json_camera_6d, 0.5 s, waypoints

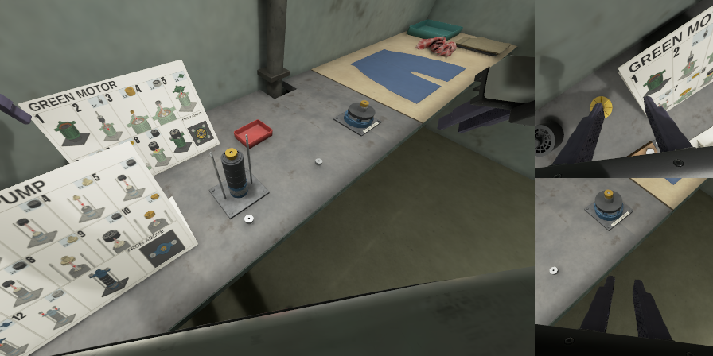R 386 -111 397, 14 6 99, 97 21 -15, 28. L -597 -134 440, -7 37 93, 97 -18 14, 60. Base. Camera 528, 0 -61 -79
{"right": {"position": [0.386, -0.111, 0.397], "rotation": [0.214, -0.976, 0.032, 0.967, 0.207, -0.152], "gripper": 0.028}, "left": {"position": [-0.597, -0.134, 0.440], "rotation": [-0.222, -0.910, 0.351, 0.973, -0.181, 0.144], "gripper": 0.060}, "base": [0.000, 0.000, 0.000]}

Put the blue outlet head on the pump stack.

{"right": {"position": [0.386, -0.111, 0.397], "rotation": [0.214, -0.976, 0.032, 0.966, 0.207, -0.153], "gripper": 0.028}, "left": {"position": [-0.674, -0.069, 0.427], "rotation": [-0.525, -0.825, 0.209, 0.822, -0.427, 0.378], "gripper": 0.060}, "base": [0.000, 0.000, 0.000]}
